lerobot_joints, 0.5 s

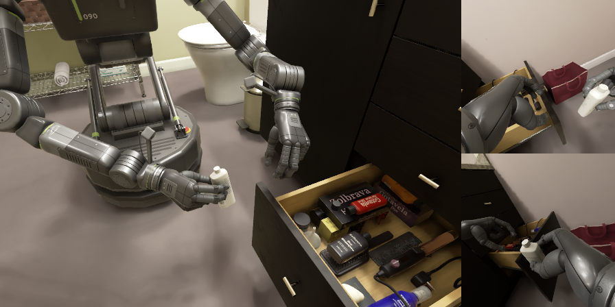R joints 68 9 -75 63 -129 -7 -120, 625 166 439, -2 93 -37, 98 9 17, 19, tips 15 31 124, 23 65 125, 6 65 125, -10 43 56, -22 42 51. L joints 42 39 -10 95 53 -51 12, 653 295 479, 15 -36 -92, -99 3 -17, 43, tips 15 -18 124, 24 -76 125, 6 -76 125, -10 -41 66, -22 -39 60. Torso joints 16. Camera 1069 29 920, -73 27 -63, 36 93 -1
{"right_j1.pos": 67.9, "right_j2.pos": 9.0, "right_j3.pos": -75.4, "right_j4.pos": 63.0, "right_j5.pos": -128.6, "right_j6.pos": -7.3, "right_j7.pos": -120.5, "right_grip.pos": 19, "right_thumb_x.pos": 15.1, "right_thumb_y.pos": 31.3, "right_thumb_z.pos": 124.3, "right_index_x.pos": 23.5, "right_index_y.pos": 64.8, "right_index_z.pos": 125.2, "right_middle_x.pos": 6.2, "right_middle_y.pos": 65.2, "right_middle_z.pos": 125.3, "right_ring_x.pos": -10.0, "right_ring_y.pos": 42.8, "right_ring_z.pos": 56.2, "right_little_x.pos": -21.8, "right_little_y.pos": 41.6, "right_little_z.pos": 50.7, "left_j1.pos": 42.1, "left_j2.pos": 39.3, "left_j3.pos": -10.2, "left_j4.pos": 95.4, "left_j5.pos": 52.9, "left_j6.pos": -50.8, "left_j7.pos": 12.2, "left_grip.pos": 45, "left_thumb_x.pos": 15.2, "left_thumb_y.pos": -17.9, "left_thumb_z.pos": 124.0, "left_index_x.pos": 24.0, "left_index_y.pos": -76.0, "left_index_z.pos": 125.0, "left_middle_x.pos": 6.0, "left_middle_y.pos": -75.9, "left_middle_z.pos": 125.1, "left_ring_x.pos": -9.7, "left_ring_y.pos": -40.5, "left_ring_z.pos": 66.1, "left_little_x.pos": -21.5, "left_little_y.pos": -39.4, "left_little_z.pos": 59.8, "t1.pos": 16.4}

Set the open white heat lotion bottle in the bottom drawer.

{"right_j1.pos": 67.9, "right_j2.pos": 9.0, "right_j3.pos": -75.4, "right_j4.pos": 63.0, "right_j5.pos": -128.6, "right_j6.pos": -7.3, "right_j7.pos": -120.5, "right_grip.pos": 4, "right_thumb_x.pos": 18.7, "right_thumb_y.pos": 60.4, "right_thumb_z.pos": 112.3, "right_index_x.pos": 21.3, "right_index_y.pos": 46.8, "right_index_z.pos": 119.0, "right_middle_x.pos": 5.5, "right_middle_y.pos": 51.5, "right_middle_z.pos": 119.4, "right_ring_x.pos": -10.1, "right_ring_y.pos": 42.7, "right_ring_z.pos": 56.0, "right_little_x.pos": -21.4, "right_little_y.pos": 41.6, "right_little_z.pos": 50.6, "left_j1.pos": 32.9, "left_j2.pos": 30.5, "left_j3.pos": -7.4, "left_j4.pos": 105.4, "left_j5.pos": 53.1, "left_j6.pos": -46.2, "left_j7.pos": 23.7, "left_grip.pos": 45, "left_thumb_x.pos": 15.3, "left_thumb_y.pos": -17.7, "left_thumb_z.pos": 124.0, "left_index_x.pos": 24.0, "left_index_y.pos": -76.1, "left_index_z.pos": 125.0, "left_middle_x.pos": 6.4, "left_middle_y.pos": -75.7, "left_middle_z.pos": 125.1, "left_ring_x.pos": -9.7, "left_ring_y.pos": -40.6, "left_ring_z.pos": 66.2, "left_little_x.pos": -21.4, "left_little_y.pos": -39.4, "left_little_z.pos": 59.9, "t1.pos": 16.4}
